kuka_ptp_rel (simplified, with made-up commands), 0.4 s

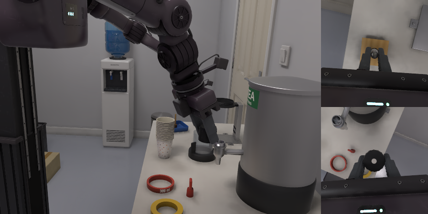R joints 91 58 -110 102 -46 -7 -82, 554 -221 248, 36 24 -90, 55 -84 0, 40. L joints 45 55 -69 48 -37 -4 -93, 561 547 69, 39 9 -92, 23 -97 0, 15. Torso joints 900. Base. Camera 529 -835 475, -14 96 -26, 99 15 3

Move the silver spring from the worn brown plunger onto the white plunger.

R: GRIP(30.0)
L: PTP_REL {A1 -0.38, A2 -2.55, A3 -0.56, A4 -4.07, A5 1.47, A6 1.34, A7 -1.15}
L: GRIP(9.8)
